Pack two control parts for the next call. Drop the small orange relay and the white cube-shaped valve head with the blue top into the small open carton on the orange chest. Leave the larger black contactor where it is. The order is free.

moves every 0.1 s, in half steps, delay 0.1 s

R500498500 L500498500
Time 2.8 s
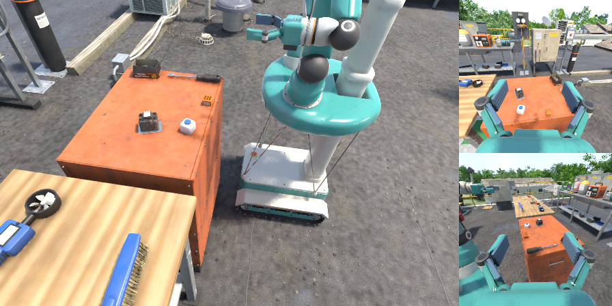C548 R504582554461507408408498539096e589544593 L516573426404507527527502596096e579539475

L494506499
L484520497498500498500
L473538494497502491500
L463554492495504483493
L455564491492504474500
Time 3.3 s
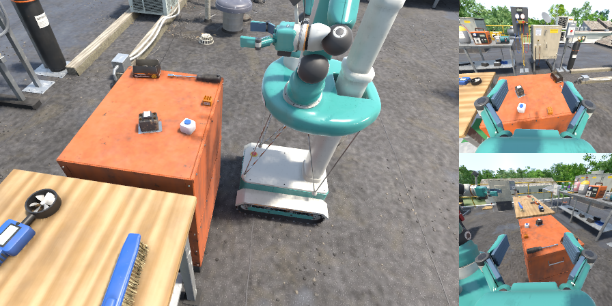C548 R504582554461507408408498539096e589544593 L512579425405512528529502596096e583538471

L451570490489504468487
L449572488487504466500
L449572488487504468494
L449574488487506468500
L449574488487506466492
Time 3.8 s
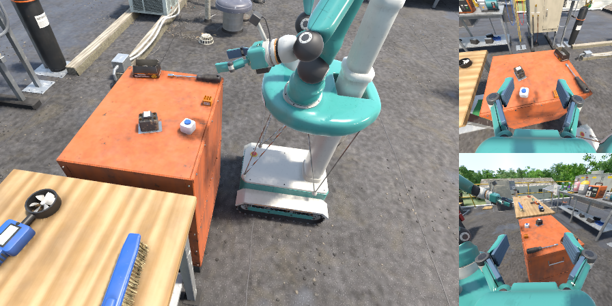C548 R504582554461507408408498539096e589544593 L498599422414540530534503594077e588539455

L451572488487504466500
L451572488487504468500
L451572488487504468500
L453574489487504468500
L455574489489504468500
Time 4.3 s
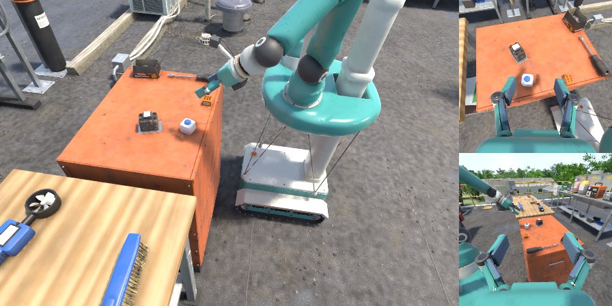C548 R504582554460507408408498539096e589544593 L485619419432568528540502592070e578542437

L457576491489504468500
L459574493490504474500
L462572494493504483500
L472560496495502491500
L482544499
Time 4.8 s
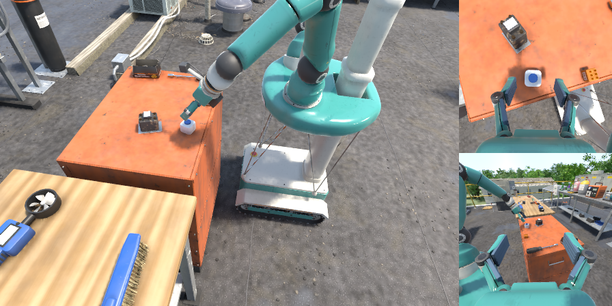C548 R504582554460507408408498539096e589544593 L473640417451584524544500590070e558549426

L492522501
L498506500
hold
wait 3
L502496500
L502494500
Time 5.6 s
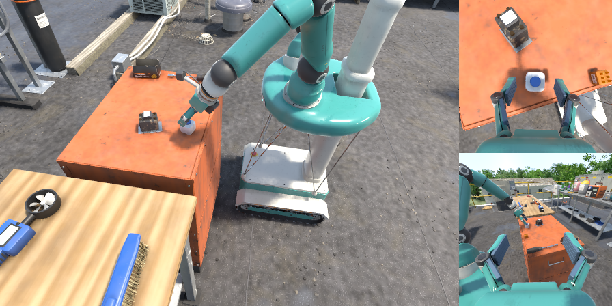C548 R504582554461507408408498539096e589544593 L471645417451584524544500590070e553552424

hold
hold
L500500500
L496514501
L493526503500500498492
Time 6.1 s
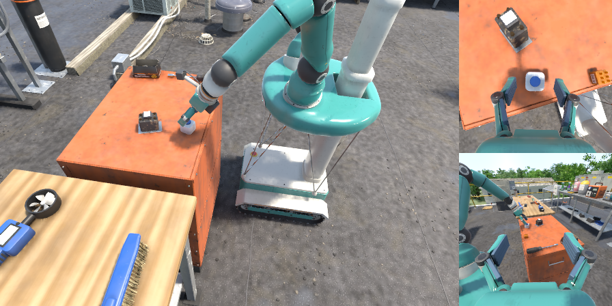C548 R504582554461507408408498539096e589544593 L471645417451584524544500590070e554552424

L493530503
L493524503500500500467
L498516502
hold
hold
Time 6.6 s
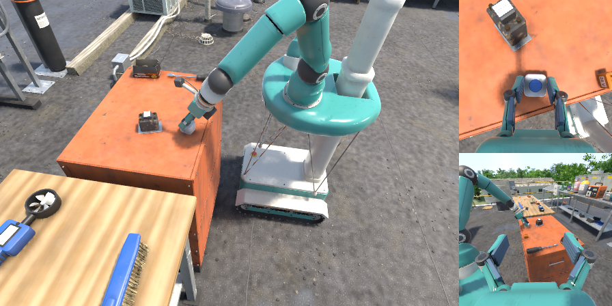C548 R504582554461507408408498539096e589544593 L470651418452584524544500590043e549555422

L500500500
hold
L500500500500500500490
L500498500
L500482500501500506500
L498460502500498510500
L494430509499492518500
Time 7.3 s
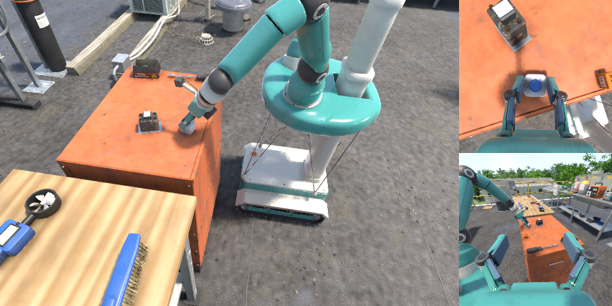C548 R504582554461507408408498539096e589544593 L470650418451583524544500590043e550555423

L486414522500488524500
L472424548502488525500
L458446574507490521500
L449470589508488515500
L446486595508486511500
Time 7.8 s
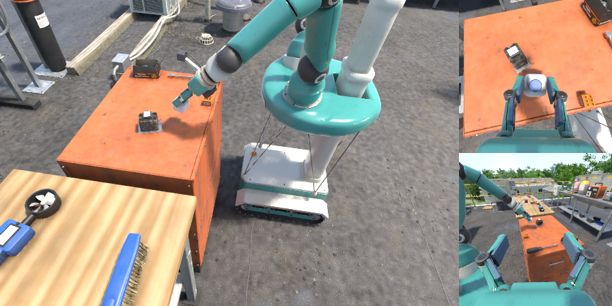C548 R504582554461507408408498539096e589544593 L464633428434572520535506594042e559548429

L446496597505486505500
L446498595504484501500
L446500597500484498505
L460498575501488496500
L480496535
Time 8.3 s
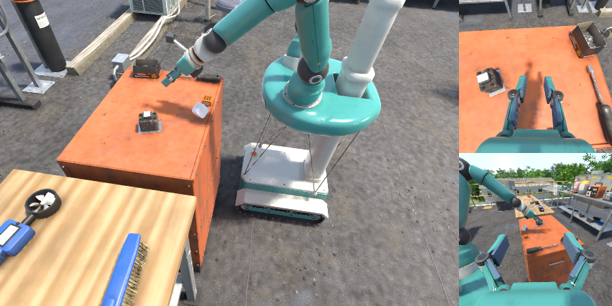C548 R504582554460507408408498539096e589544593 L449632454428569512521504598033e548549435

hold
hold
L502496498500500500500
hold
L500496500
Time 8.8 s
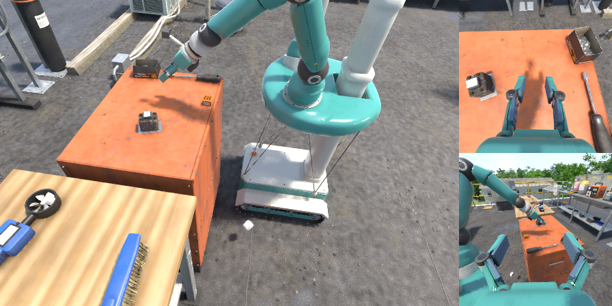C548 R504582554461507408408498539096e589544593 L447632458429570511518503598037e545550437

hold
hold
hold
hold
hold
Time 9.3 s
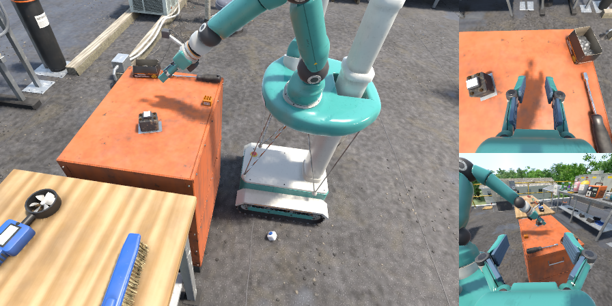C548 R504582554461507408408498539096e589544593 L447632458429570511518503598037e545550437

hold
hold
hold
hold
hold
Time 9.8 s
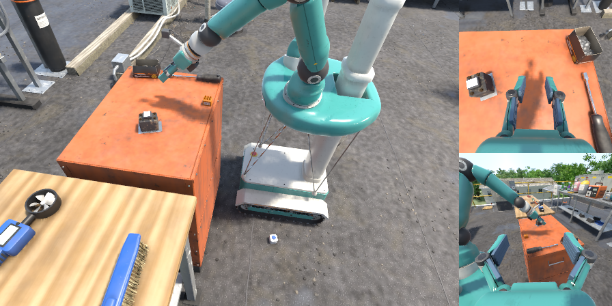C548 R504582554461507408408498539096e589544593 L447632458429570511518503598037e545550437

L516500488500500498500
L533504473
L552508456501500496500
L568514444501500494500
L579516438501498494500
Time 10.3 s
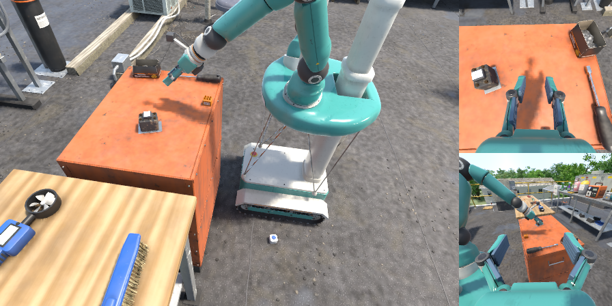C548 R504582554461507408408498539096e589544593 L453633453431571511519503598037e550548435

L583518436501498494500
L585520435501498494500
L585524435501498494500
L585526437501498494500
L585530439501496494500
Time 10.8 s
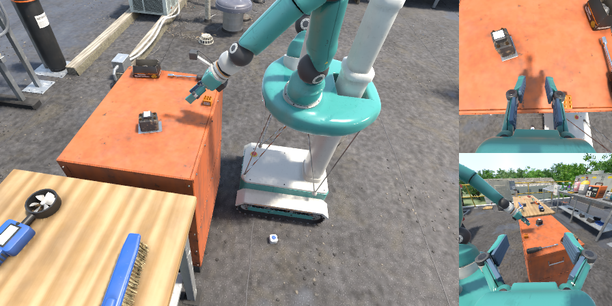C548 R504582554461507408408498539096e589544593 L475639435434574511517501598037e565545432

L585534439501496492500
L582540440501496492506
L580550444502498490500
L575560447504498490513
L570568452506498491500
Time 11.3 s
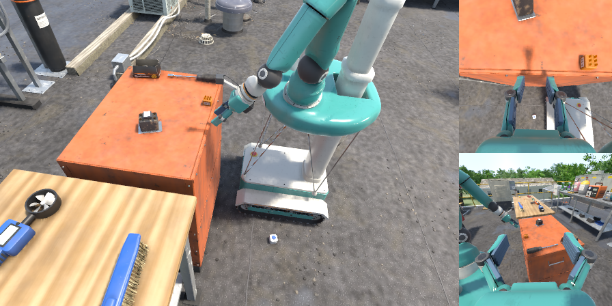C548 R504582554461507408408498539096e589544593 L498649419438578511515498599043e571545432

L567574458506498491508
L568578464506498491500
L568580468506496491508
L569580476505496493500
L570580483505496495508
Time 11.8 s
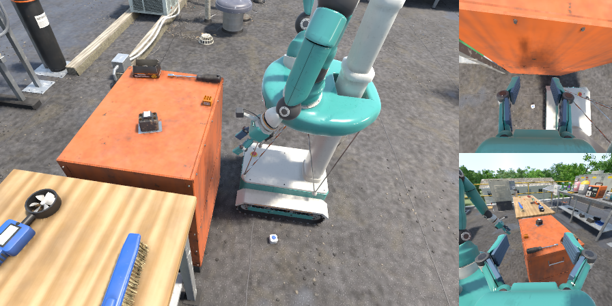C548 R504582554461507408408498539096e589544593 L516669408444581514512491599062e565553417

L569580487505496495500
L569580489503494494500
L570582493501494496500
L569582497501494496500
L569580501501494496500
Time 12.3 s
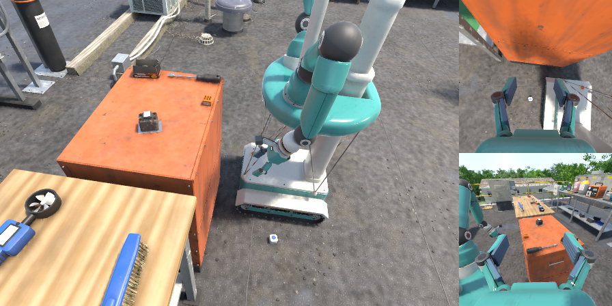C548 R504582554461507408408498539096e589544593 L535692405446583515507487599070e568571397

L568580505501492496500
L570582507498492498500
L569582509498492498500
L567580511496492497500
L567580513496492497500
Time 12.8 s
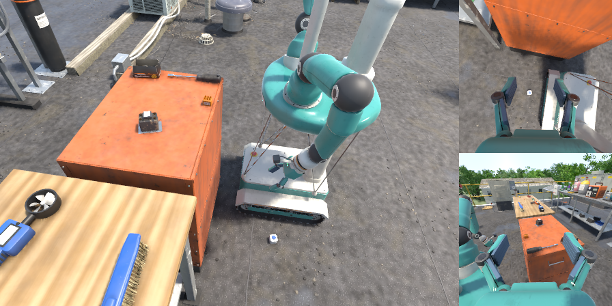C548 R504582554461507408408498539096e589544593 L554715406447584511500487599070e581596384

L567582515494492497500
L566582517492490497500
L566582521492490497500
L565580523493490495500
L561576524491490494500
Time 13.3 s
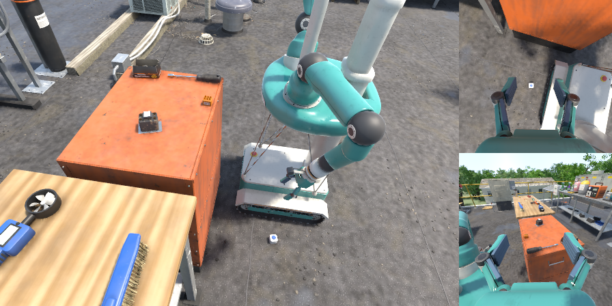C548 R504582554461507408408498539096e589544593 L572737411447585503492492599070e600621382

L553568523490490496500
L542552519492492497500
L528532513494494497500
L513516506
hold
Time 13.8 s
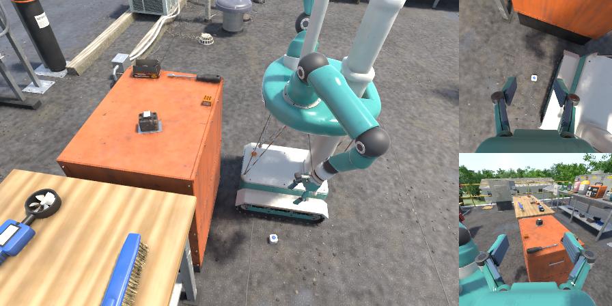C548 R504582554461507408408498539096e589544593 L584754416450586492484499599070e614639389

hold
hold
hold
hold
R500502500 L500500500
R500508500e500510500 L500506500e500508500
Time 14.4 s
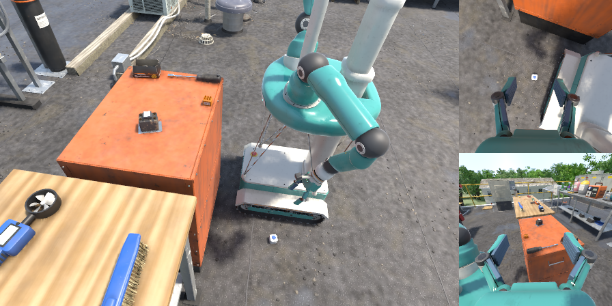C548 R504582554461507408408498539096e589544593 L585755416450586492484500599070e614640389

R500514500e500518500 L500514500e500516500
R500520500e500524500 L500520500e500524500
R500526500e500530500 L500526500e500528500
R500532500e500536500 L500534500e500536500
R500538500e500540500 L500538500e500540500
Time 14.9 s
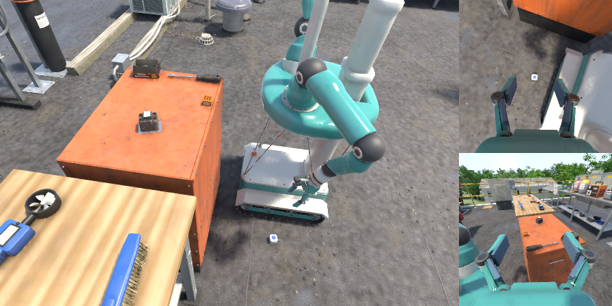C548 R504588554461507408408498539096e589549593 L585761416450586492484500599070e614645389

R500544500e498542502 L500544500e500546500
R500550500e496544501 L500550500e498552502
R500548500e496544501 L500548500e498550502
R500542500e498542500 L500542500e500544500
R500540500e500542500 L502540500e500542500
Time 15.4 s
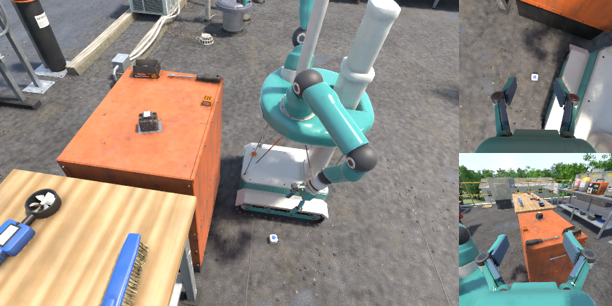C548 R504601554461507408408498539096e588560593 L585774416450586492484500599070e614657390

R500540500e500542500 L502540500e500542500
R500540500e500542500 L500540502e500542500
R500540500e500542500 L500540500e498542500
R500538500e500542500 L500538500e498540500
R500538500e500542500 L500538500e498540500
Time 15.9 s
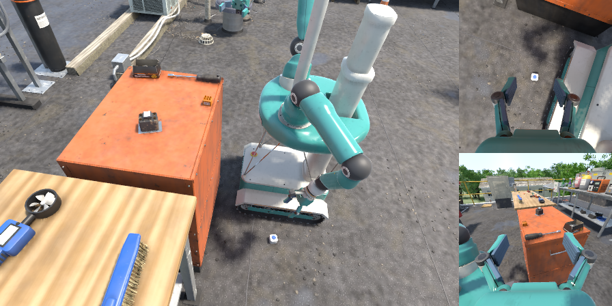C548 R504612554461507408408498539096e588572593 L585785416450586492484500599070e614669390

R500536500e500542500 L500538500e498540500
R500540500e500542500 L500540500e498542500
R500540500e500542500 L500538500e498542500
R500538500e500542500 L500538500e500540500
R500540500e500542500 L500540500e498544500
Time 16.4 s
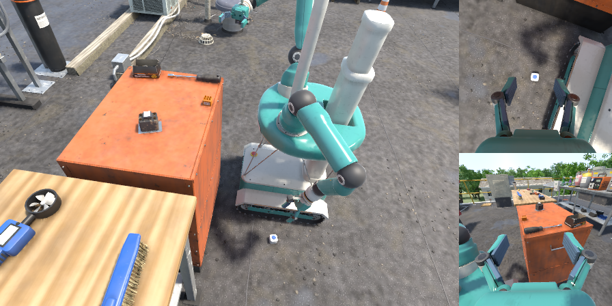C548 R504623554461507408408498539096e588583593 L585796416450586492484500599070e614680390

R500540500e500542500 L500540500e498544500
R500540500e500542500 L500538500e500542500
R500540500e500542500 L500540500e500544500
R500540500e500542500 L500542500e500544500
R500540500e500542500 L500540500e498542500
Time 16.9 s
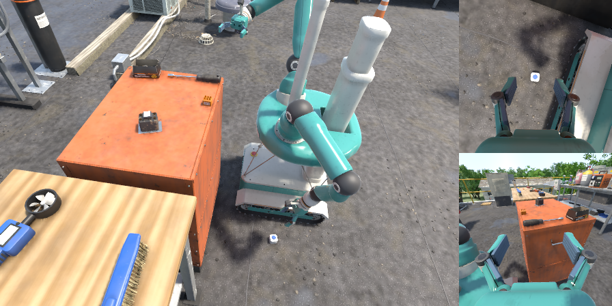C548 R504635554461507408408498539096e588594593 L585808416450586492484500599070e614691390

R500538500e500542500 L500538500e500540500
R500540500e500542500 L500540500e500542500
R500538500e500542500 L500540500e500542500
R500540500e500542500 L500540500e500542500
R500538500e500542500 L500538500e500540500
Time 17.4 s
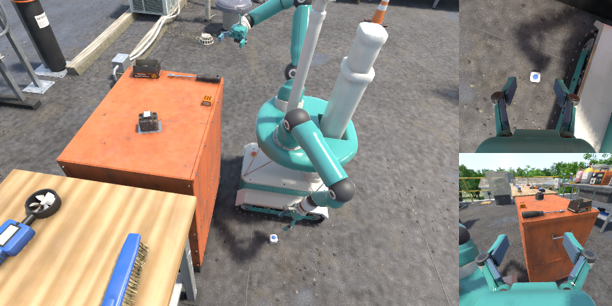C548 R504646554461507408408498539096e588606593 L585819416450586492484500599070e614703390

R500540500e500542500 L500538500e500542500
R500540500e500542500 L500540500e500542500
R500542500e500542500 L500540500e500544500
R500540500e500542500 L500540500e500542500
R500540500e500542500 L500540500e500544500
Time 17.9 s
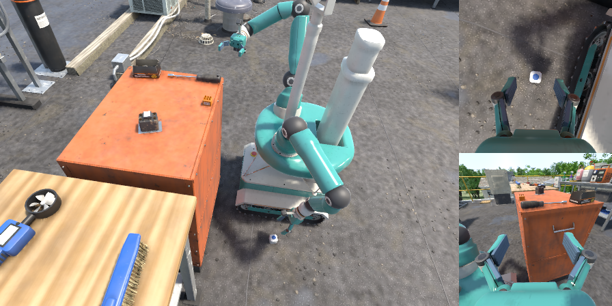C548 R504657554461507408408498539096e588617593 L585830416450586492484500599070e614714390

R500542500e500542500 L500542500e500544500
R500542500e500542500 L500542500e500544500
R500538500e500542500 L500538500e500542500
R500538500e500542500 L500538500e500540500
R500538500e500542500 L500540500e500542500
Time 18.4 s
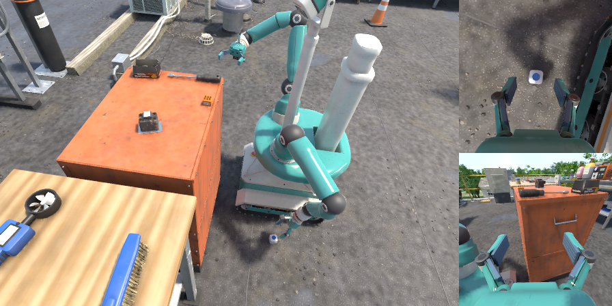C548 R504669554461507408408498539096e588629593 L585842416450586492484500599070e614726390

R500540500e500542500 L500540500e500544500
R500538500e502542500 L500536500e500540500
R500532500e504542499 L500532500e500534498
R500524500e505538497 L502526500e500530498
R502518500e502526498 L502518500e500522498
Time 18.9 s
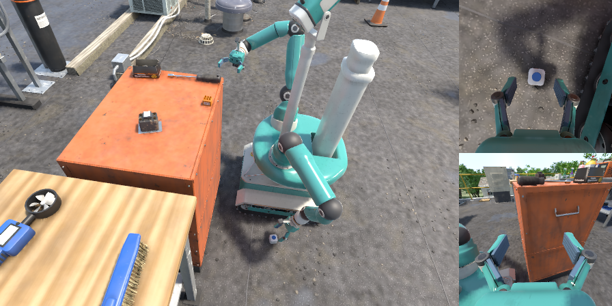C548 R504679554461507408408498539096e589640593 L585852416450586492484500599070e614736389

R500512500e500514500 L500512500
R500506500
hold
hold
hold
L494514501498506498500
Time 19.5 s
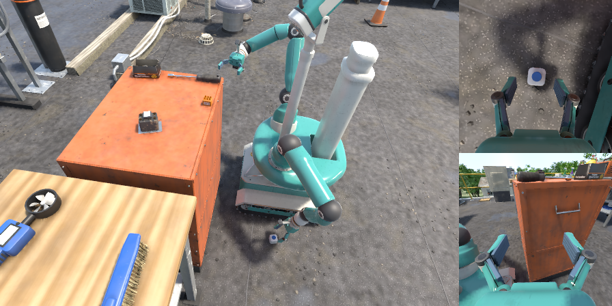C548 R504681554461507408408498539096e589644593 L585854416450586492484500599070e614739389

L488532502498510498500
L484544501500510500500
L484548501500508500492
L488542500
L492530501500500500468
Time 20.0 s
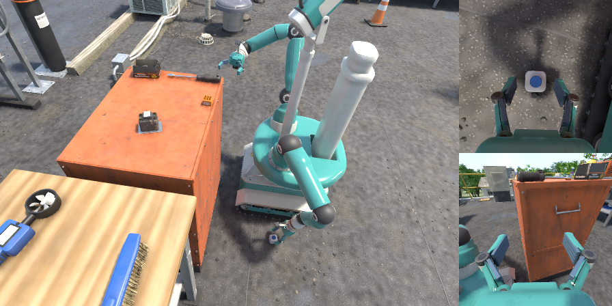C548 R504681554461507408408498539096e589644593 L582863417450587495490500600069e610747390

L496516499
L498506500
hold
hold
R500498500
